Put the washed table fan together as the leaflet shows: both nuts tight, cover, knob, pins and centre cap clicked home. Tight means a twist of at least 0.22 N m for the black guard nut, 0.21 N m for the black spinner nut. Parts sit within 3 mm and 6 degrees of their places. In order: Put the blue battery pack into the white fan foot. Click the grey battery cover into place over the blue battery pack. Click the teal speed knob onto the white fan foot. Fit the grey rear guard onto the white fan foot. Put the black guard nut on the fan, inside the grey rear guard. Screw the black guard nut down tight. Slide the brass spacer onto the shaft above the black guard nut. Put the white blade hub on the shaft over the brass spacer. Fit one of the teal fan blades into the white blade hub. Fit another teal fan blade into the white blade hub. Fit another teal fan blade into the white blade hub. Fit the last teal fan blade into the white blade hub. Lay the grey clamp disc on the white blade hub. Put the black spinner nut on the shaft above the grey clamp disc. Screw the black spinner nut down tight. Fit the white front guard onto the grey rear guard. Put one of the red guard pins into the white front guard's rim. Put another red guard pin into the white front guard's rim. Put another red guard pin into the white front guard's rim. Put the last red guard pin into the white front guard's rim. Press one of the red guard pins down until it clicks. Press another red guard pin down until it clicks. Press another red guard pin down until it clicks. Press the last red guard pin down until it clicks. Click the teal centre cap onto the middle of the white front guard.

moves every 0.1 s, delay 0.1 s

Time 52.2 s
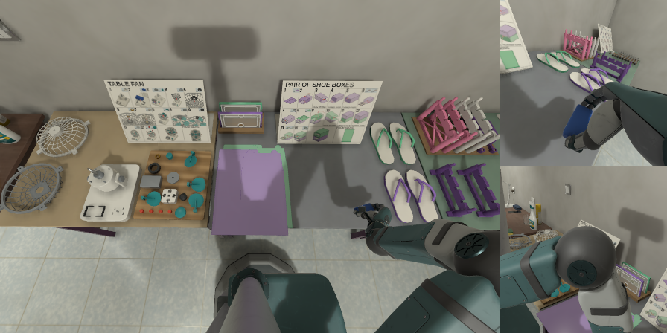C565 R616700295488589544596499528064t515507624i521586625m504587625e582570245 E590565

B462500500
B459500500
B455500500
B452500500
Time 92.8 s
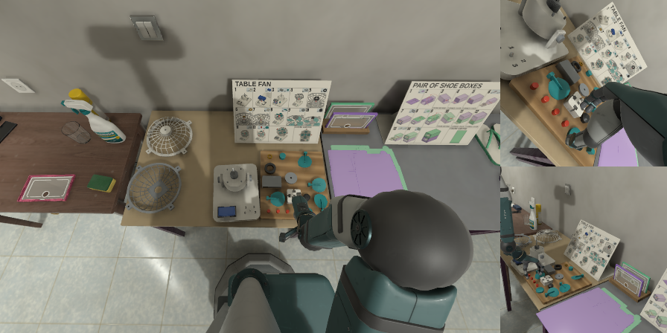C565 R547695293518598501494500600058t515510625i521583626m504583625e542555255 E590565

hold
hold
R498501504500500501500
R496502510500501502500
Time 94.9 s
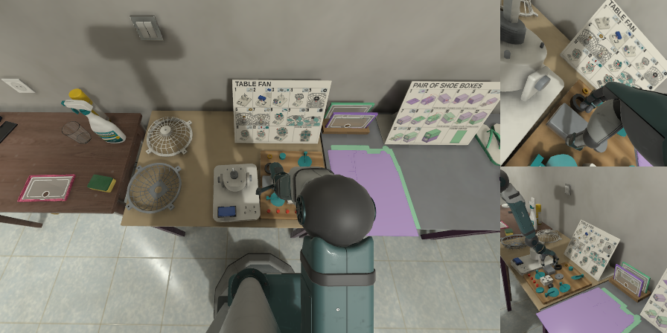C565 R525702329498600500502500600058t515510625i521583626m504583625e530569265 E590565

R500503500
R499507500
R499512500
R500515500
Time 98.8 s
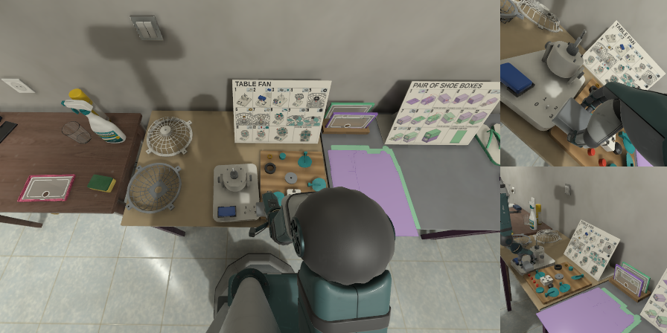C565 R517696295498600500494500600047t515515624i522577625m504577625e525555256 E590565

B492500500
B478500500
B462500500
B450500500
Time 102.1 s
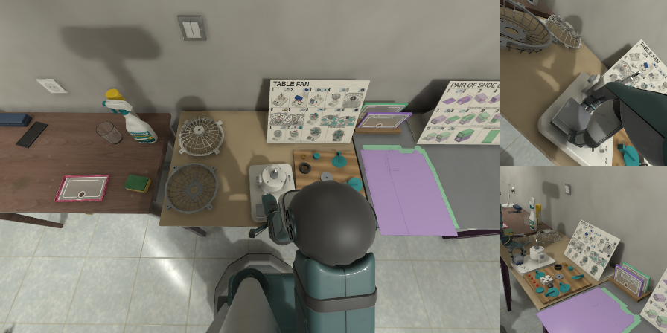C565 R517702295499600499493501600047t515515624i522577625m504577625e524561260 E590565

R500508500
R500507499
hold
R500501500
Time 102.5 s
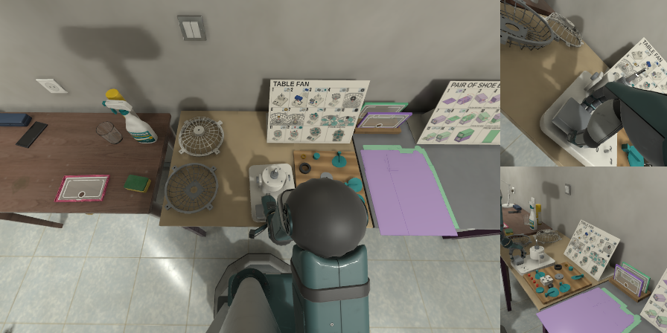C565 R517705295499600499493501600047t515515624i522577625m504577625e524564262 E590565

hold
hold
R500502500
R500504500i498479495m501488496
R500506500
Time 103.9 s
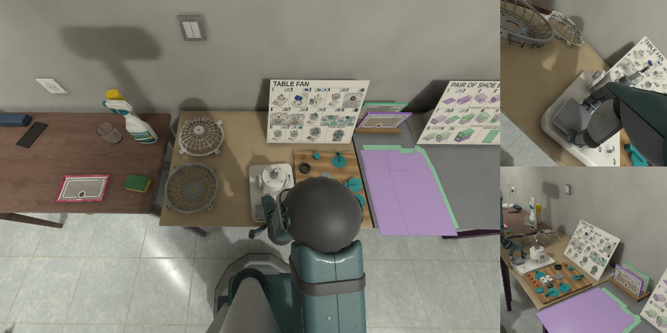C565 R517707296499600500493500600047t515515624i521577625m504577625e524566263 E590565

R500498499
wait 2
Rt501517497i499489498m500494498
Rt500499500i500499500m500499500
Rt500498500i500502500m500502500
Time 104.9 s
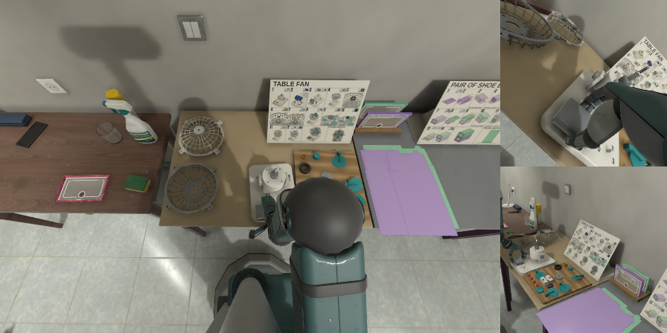C565 R517706295499600499493500600060t515509625i521584626m504584625e524565263 E590565

hold
R500496500i500499500
R500491500t500501500i500499500
R500487500
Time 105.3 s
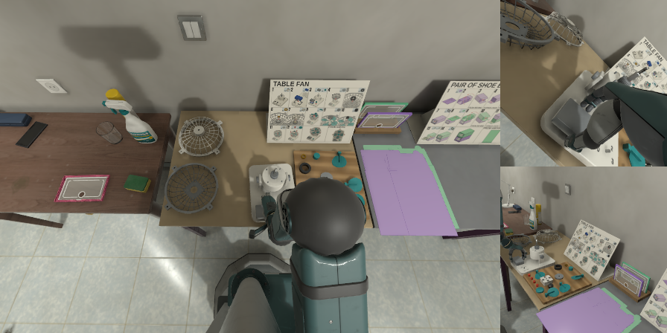C565 R517705295499600499493500600064t515507625i521586626m504586625e524565262 E590565

R500485500
R500488500
hold
hold
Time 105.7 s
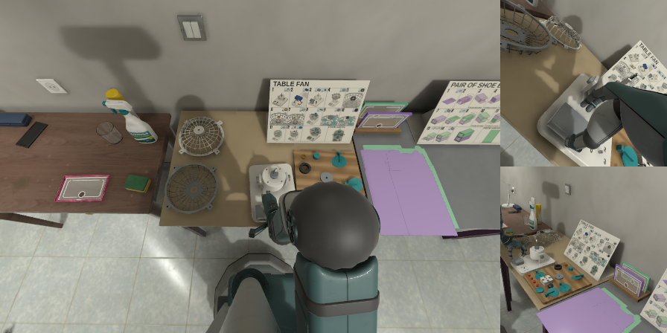C565 R517700296499600500493500600063t515508625i521586626m504586625e524560259 E590565

hold
R500498501t500505500i500496500m500495500
R500496503500499499500
R500495504i500496500m500495500
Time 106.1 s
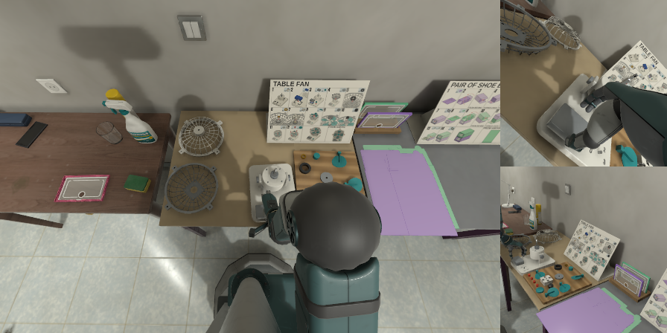C565 R517699296499600499492501600059t515510625i521584626m504583625e524559259 E590565

R500496504500499499500t500504500i500495500m500495500
R500497502t500504500i500495500m500495500
Rt500504500i500495500m500495500
Rt500504500i500495500m500495500
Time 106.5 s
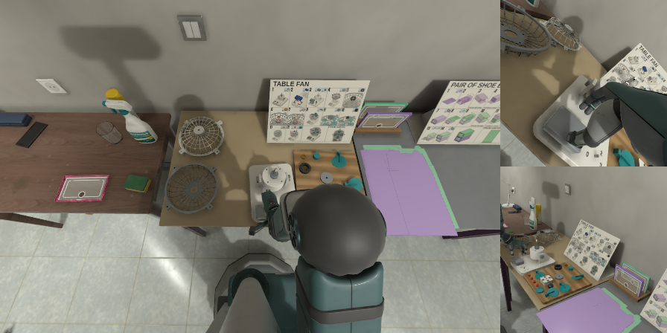C565 R517698297500600499491501600048t516515625i521578626m504577625e524558258 E590565

Rt500504500i500494500m500495500
Rt500504500i500494500m500495500
Rt499504500i500494500m500495500
Rt499505500i500494500m500495500
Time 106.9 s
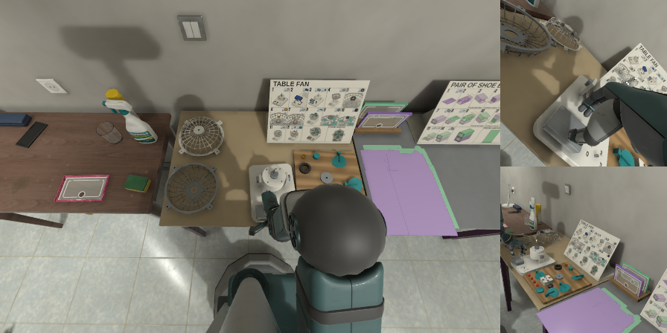C565 R517698297500600499491501600037t516519625i521571626m504571625e524558257 E590565

Rt500505500i500494500m500495500
Rt500505500i500494500m500495500
Rt500505500i500494500m500495500
Rt500505500i500494500m500495500
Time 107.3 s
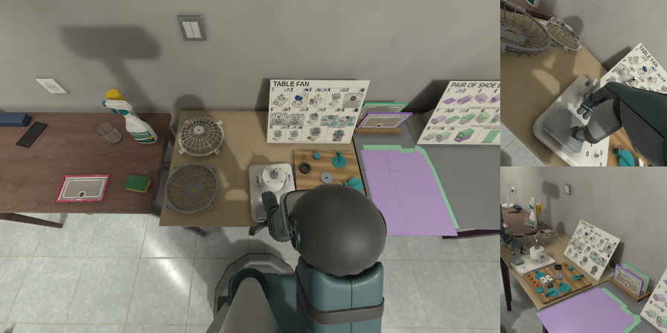C565 R517698297500600499491501600025t515525625i521564626m504565625e524558257 E590565

Rt500506500i500494500m500495500
Rt500506500i500494500m500494500
Rt500505500i500493500m500494500
Rt500506500i500493500m500494500
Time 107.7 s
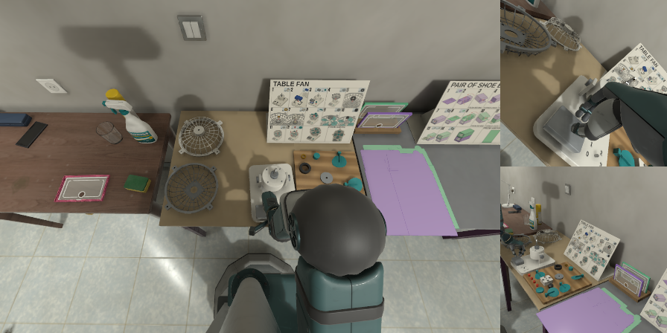C565 R517698297500600499491501600011t515531625i521557626m504558626e524558257 E590565

Rt500506500m500494500
Rt500506500i500496499m500495500
Rt500506499
Rt500506500
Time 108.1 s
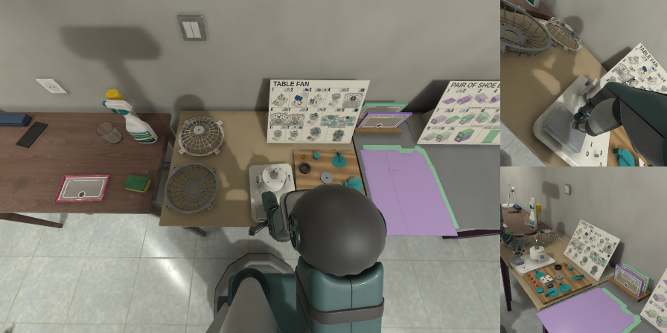C565 R517698297500600499491501600000t515538625i521550626m504551626e524558257 E590565

Rt500507497i499496498m500497498
Rt502517493i498489495m500494497
Rt502518493i498487495
Rt502510496i500492497m500498499
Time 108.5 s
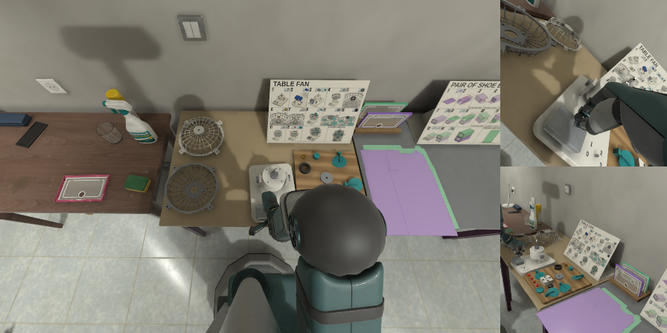C565 R517698297500600499491501600000t514542623i520550625m504548624e524558257 E590565

R499504500t501501499i501498499m500501500
R499509500
R500511500t501501499
R500510500
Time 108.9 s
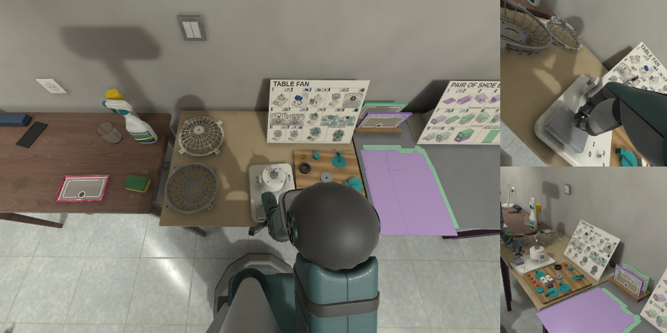C565 R517700297500600499491501600000t514541623i521551625m504549624e524559259 E590565

R500508499
R500506500
Rt501506499i500496499m501499500
Rt502518494i499489496m501495498
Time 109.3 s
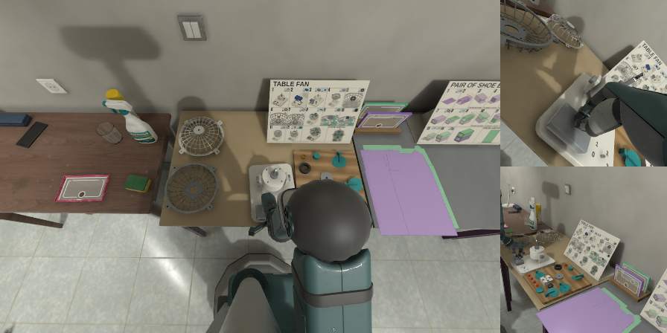C565 R517703298500600500491500600000t514540623i521550625m504549624e524562261 E590565

Rt504528487i498482491m501492496
Rt504529486i498480490m501492495
Ri498481490
R500498498t504518492i499490495m500498498
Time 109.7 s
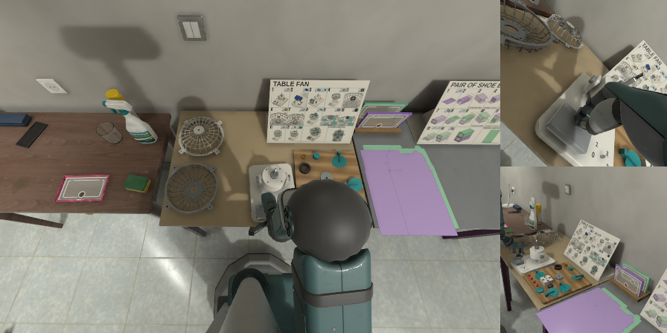C565 R517703298500600500491500600000t514544623i521548625m506548624e524562261 E590565

R501491498t502498499i500507501m499509501
R501485500t501483501i500517501m499515501
R500483500t500480502i500516501m500517501
R500489500i500514500m499514501
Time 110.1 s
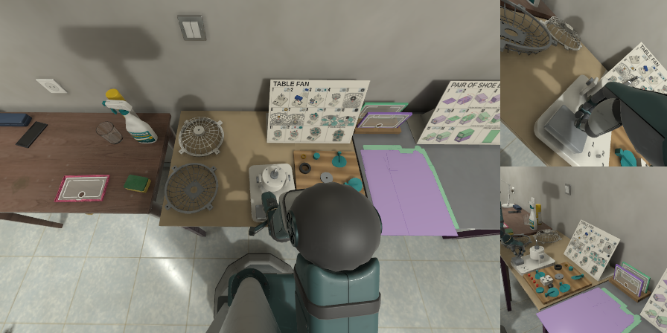C565 R517698297500600499491501600008t515536623i521559626m505559625e524559259 E590565

hold
R500500500m499503500
hold
hold
hold
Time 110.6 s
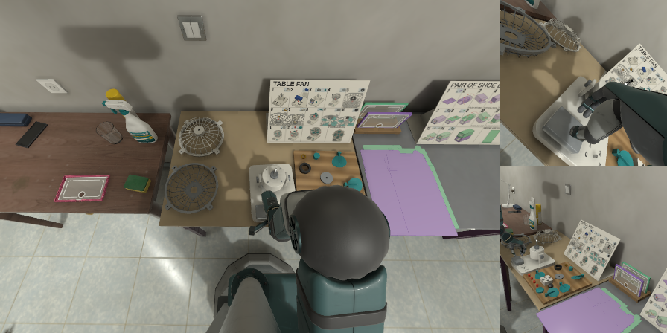C565 R517697297500600499491501600030t515524625i522569626m504569625e524557257 E590565

R500494500t500493500i500507500m500507500
R500486500
R500473500
R500462499
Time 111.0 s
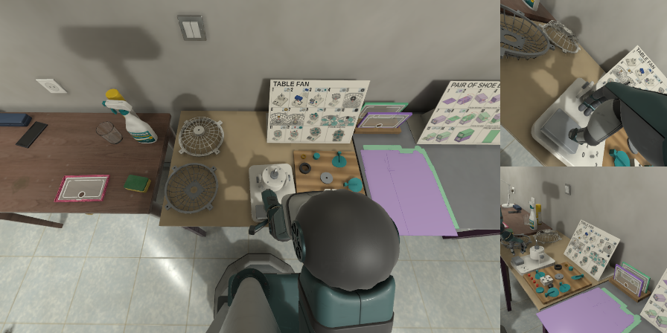C565 R517693297500600499491501600041t515519625i522575626m504575625e524554255 E590565

R500450500
R501444502
R506448512500501500500
R512458523500503500500
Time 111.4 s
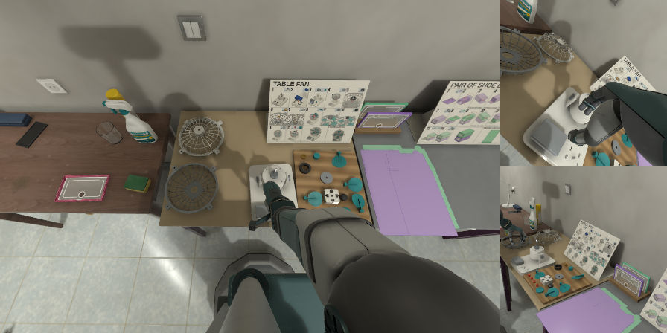C565 R517671298500600500491500600044t515518625i522576626m504576625e526539238 E590565

R519480536500505500500
R526500545500506500500
R532513549500507500500
R535516549500507500500
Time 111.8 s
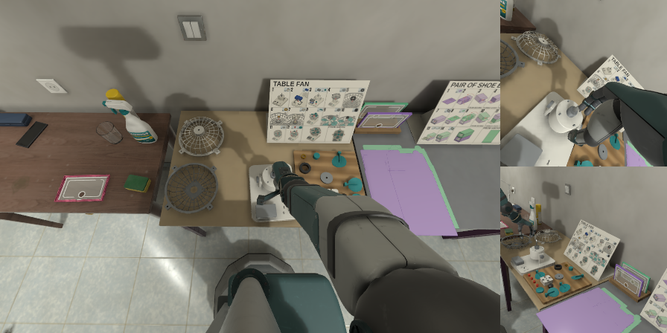C565 R526665314500600500499500600044t515518625i522576626m504576625e530537235 E590565

R538517546500507499500
R541517544501507499500
R543518543501507499500
R544517541501507500500
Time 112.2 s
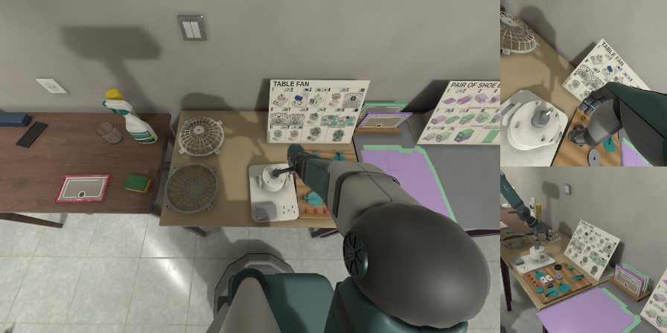C565 R541672334501600499509501600044t515518625i522576626m504576625e536548249 E590565

R546517539501507500500
R548517537501507499500
R550518535501507499500
R550520532501507499500
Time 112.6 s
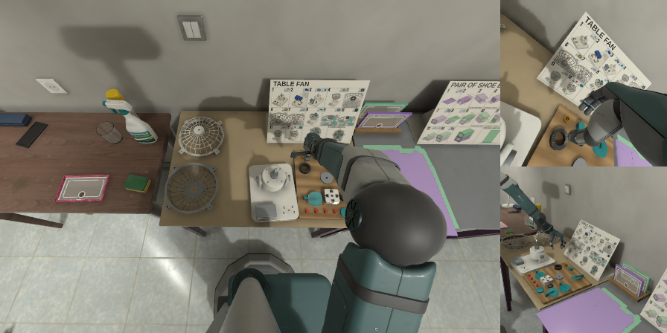C565 R560679350501600498519502598044t515518625i522576626m504576625e544562260 E590565

R545528527501506499500
R539537522501505499500
R527542514
R515542507
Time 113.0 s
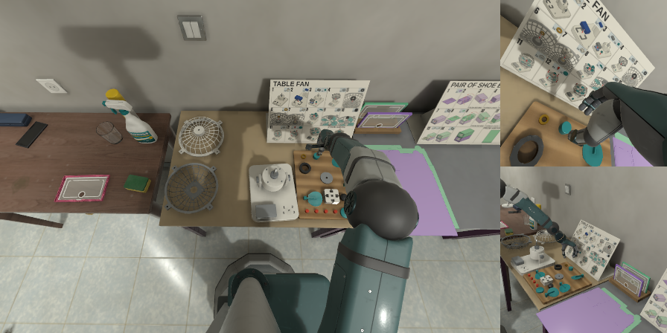C565 R578692361501600498527502596044t515518625i522576626m504576625e553580267 E590565

R505532501502501500500
R502520499
R501509499501500500500
hold
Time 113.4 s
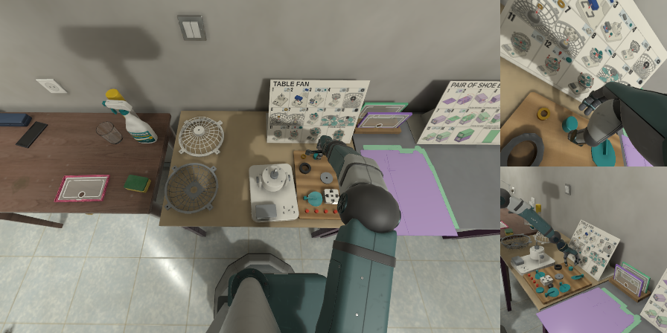C565 R580704362501600499528501596044t515518625i522576626m504576625e555593270 E590565

hold
hold
R498507499
R496513498500499500500
R497516498
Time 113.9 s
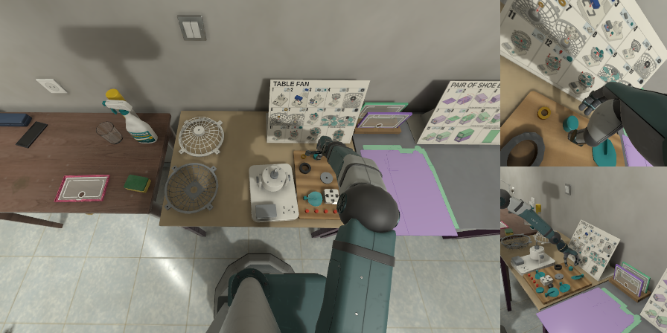C565 R580705362501600499528500596044t515518625i522576626m504576625e555594270 E590565

R499515499
R500510500
hold
hold
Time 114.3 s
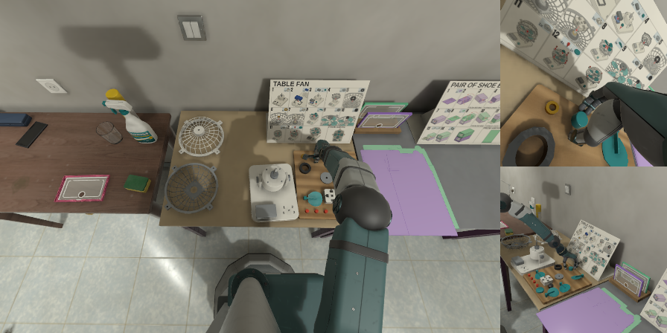C565 R579711362501600499527500596044t515518625i522576626m504576625e555598271 E590565

hold
Rt500506500i499494500m500495500
hold
Rt500506500i500494500m500495500
Rt500505500i500494500m500495500
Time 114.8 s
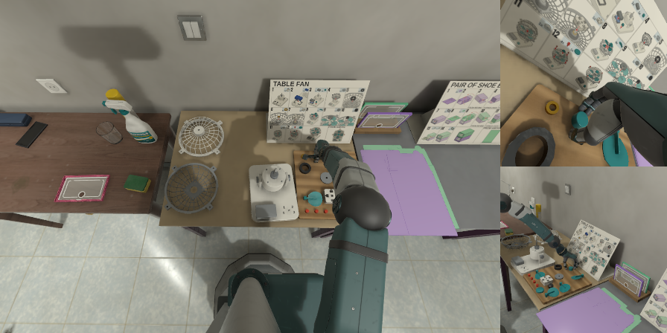C565 R579711362501600499527500596036t515521625i521572626m504573625e555598271 E590565

Rt500505500i500494500m500495500
Rt500505500i500494500m500495500
Rt500505500i500494500m500495500
Rt500502499i500498499m500499499
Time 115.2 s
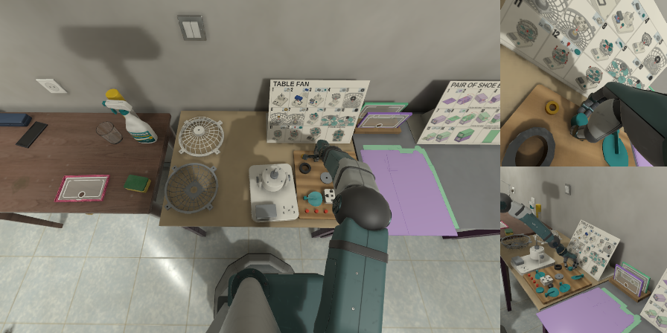C565 R579711362501600499527500596025t515526625i521566626m504567626e555598271 E590565

Rt501508498i500495498m500498499
Rt501514496i500492497m500497498
Rt502517495i499490497m500495498
Ri499490497
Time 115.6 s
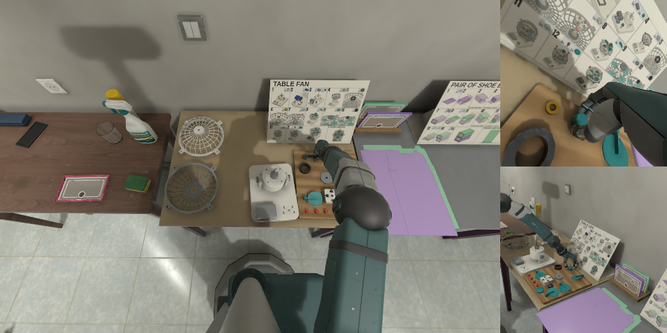C565 R579711362501600499527500596023t515527624i521564625m504566625e555598271 E590565

R500499500t501515496m500495498
R500498500i500489497
R500497500
R500495499
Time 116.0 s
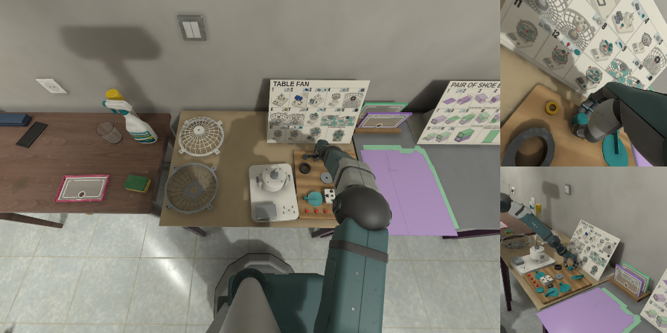C565 R579711362501600499527500596021t515529624i521564625m504566625e555598271 E590565

R500492499
R500488499
R497481496
R492471490500499500500
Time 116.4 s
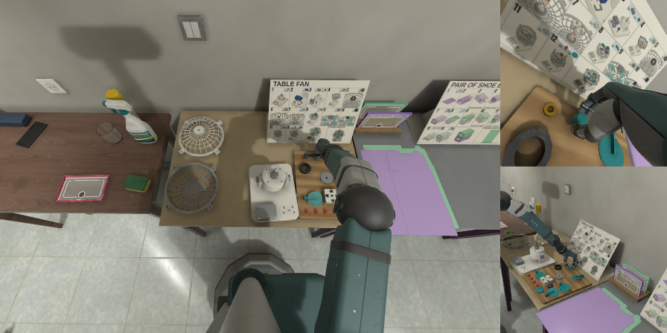C565 R579707362501600499527500596021t515529624i522563625m504566625e555595271 E590565

R483472479500498500500
R474482467500497500500
R468493457500497500500
R466498451499496500500
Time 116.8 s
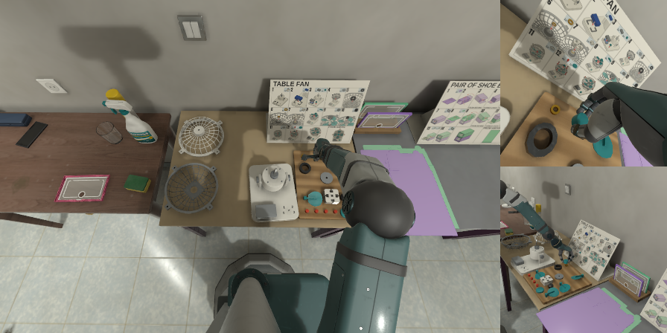C565 R572697353502600500525499597021t515529624i522563625m504566625e552580267 E590565

R465500448499496500500
R466501447499496500500
R467502445499496501500
R469502445499496501500
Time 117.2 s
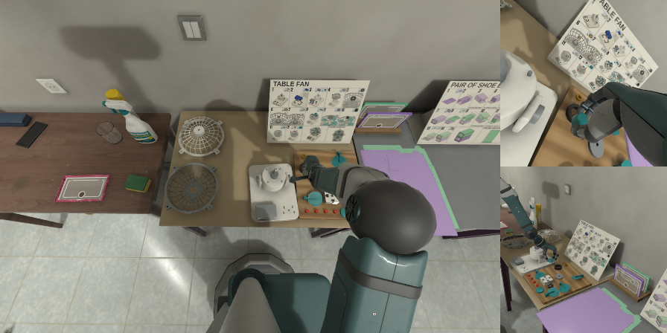C565 R559697332502600501519499598021t515529624i522563625m504566625e547567262 E590565

R471502445499496500500
R473502446499496500500
R477504452499497501500
R483510462499498501500
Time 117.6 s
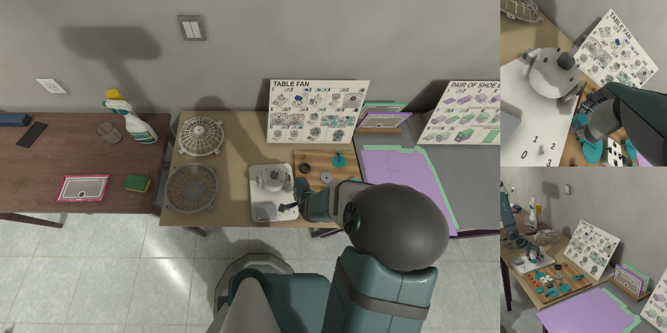C565 R547697309502600500514499599021t515529624i522563625m504566625e542559258 E590565

R489514475
R494516488499499500500
R498512496
R499506499
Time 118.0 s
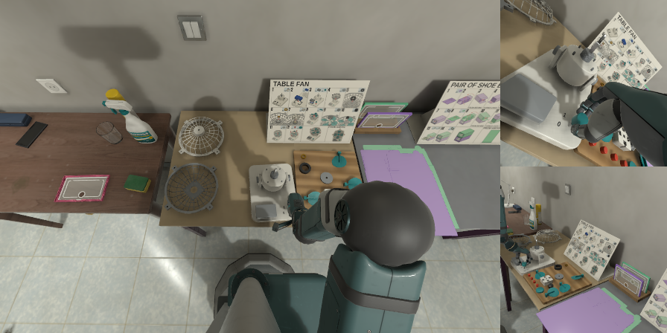C565 R541702297501600500512500599021t515529624i522563625m504566625e540562260 E590565

hold
hold
hold
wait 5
R499501500501501501500
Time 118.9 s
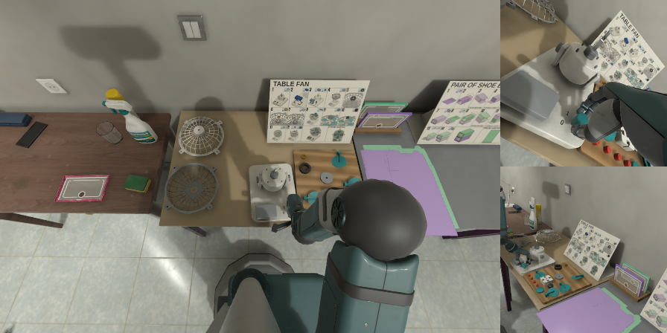C565 R541704297501600499511500599021t515529624i522563625m504566625e540563261 E590565

R497503499501502502500
R497505499
R499507499
hold
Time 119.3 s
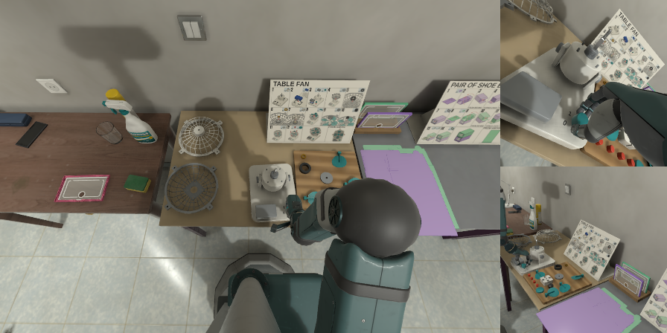C565 R540705297500600500513500599021t515529624i522563625m504566625e540565262 E590565

R500502499
hold
hold
R500502499t503522493i498485495m501492498
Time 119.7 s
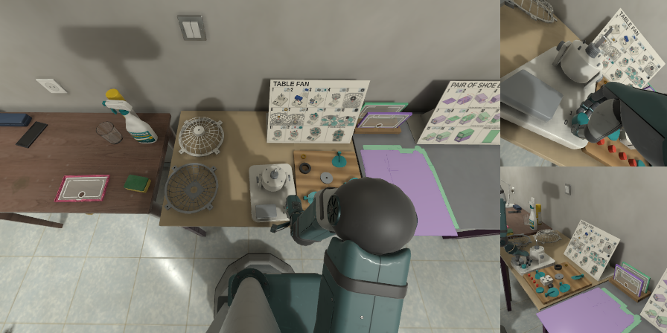C565 R540706297500600500513500599021t515529624i522563625m504566625e540566263 E590565

R500504500t504529489i498481492m501489496
R500506500i498480492
R500507499m500489496
R500506499t503529488
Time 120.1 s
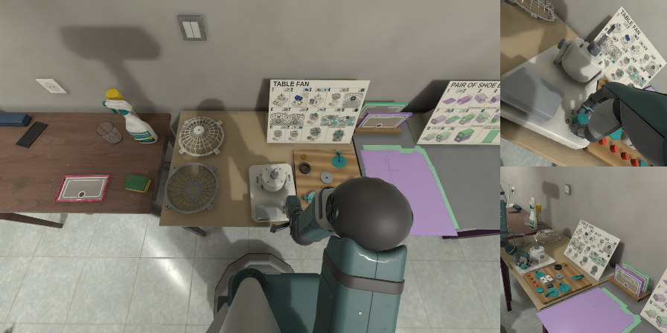C565 R540708297500600500513500599019t515530624i520563625m505565625e540567264 E590565

R500506499
hold
hold
hold
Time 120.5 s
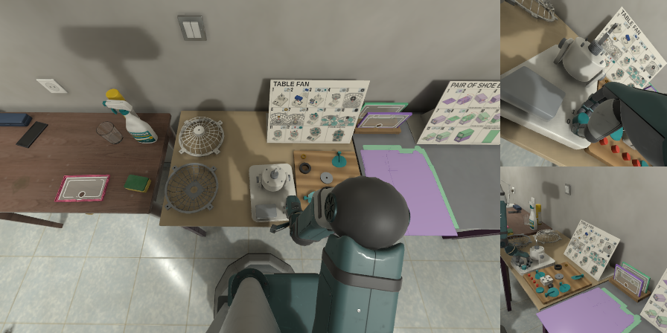C565 R540709297500600501513499599019t515530624i520563625m504565624e540568264 E590565

R501503499
R501501499
R500499499
R500497499
hold
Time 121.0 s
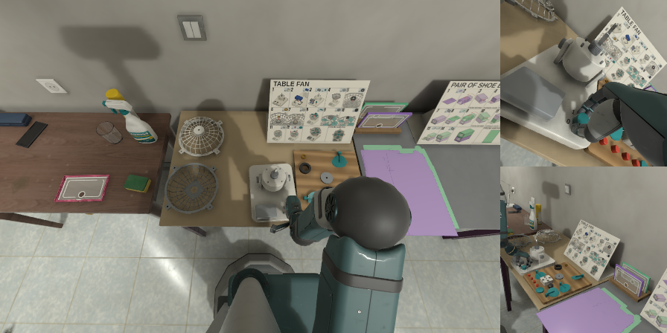C565 R540708297500600501513499599019t515530624i520563625m504565625e540568264 E590565

hold
Rt501522493i500484495m501492498
Rt500508498i500495498m500497499
Rt500499500i500501500m500501500
Rt500497500i500503500m500503500
Rt500495500i499504500m500505500
Rt500490500i500509500m500509500
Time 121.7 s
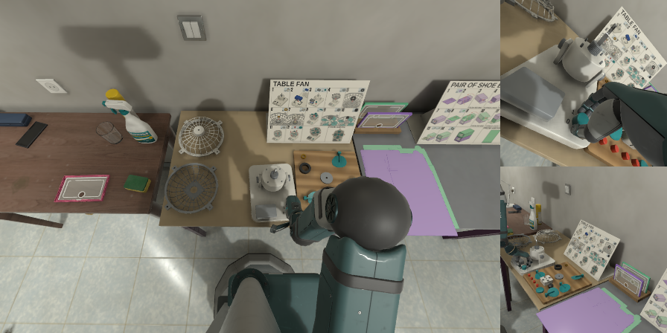C565 R540708297500600500513500599024t515528624i520566625m504568625e540567264 E590565

Rt500492500i501510500
Rt500495500i501506500m500503500
Ri501501500
hold
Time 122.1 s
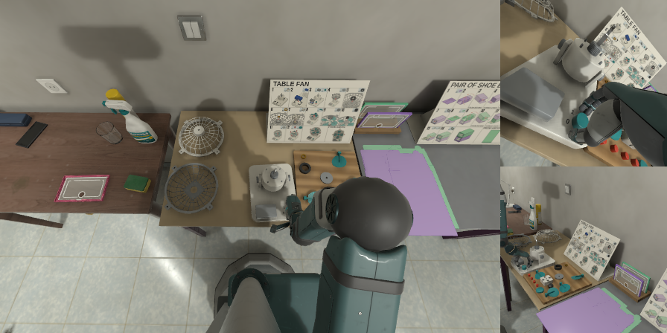C565 R540708297500600500513500599042t515519624i520576626m504576625e540567264 E590565

R500499500
R500494500
R500488499
R500486499
R500486500
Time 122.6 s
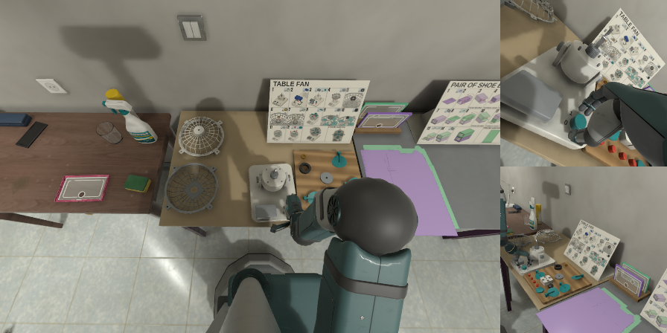C565 R540705296500600500513500599041t515519624i521575625m504575625e540565262 E590565

R500491500
hold
hold
hold
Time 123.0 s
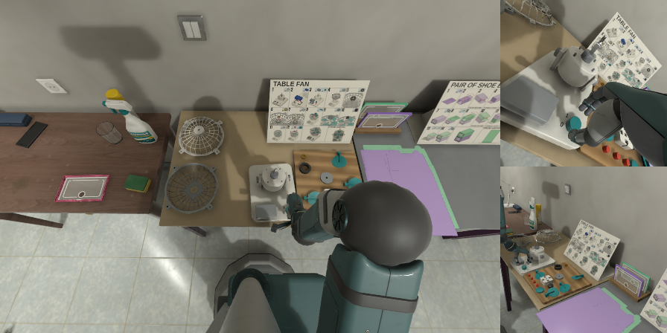C565 R540702296500600500513500599041t515519624i521575625m504575625e539561260 E590565

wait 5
R500493500t500498500i500502500m501501500
R500485500
R500474500
R500468500m500501500
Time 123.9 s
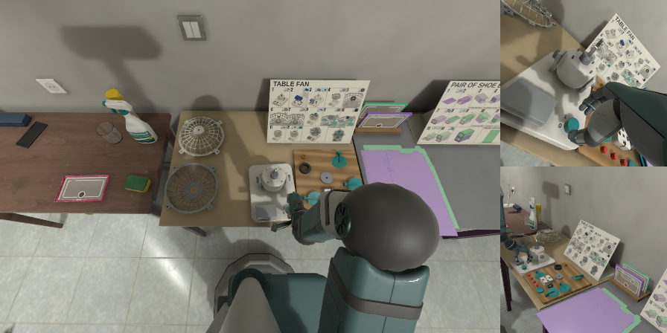C565 R540699296500600500513500599043t515518624i521576626m504576625e539558258 E590565

R500472500
R501481500
R501490500
hold
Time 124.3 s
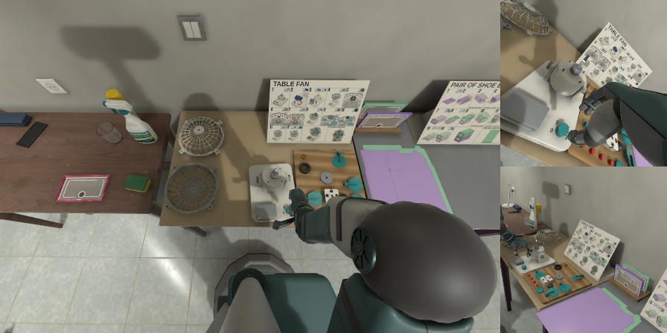C565 R540687297500600500513500599044t515517624i521576626m504577625e538549249 E590565

hold
hold
B500500503
B500500511
B500500524
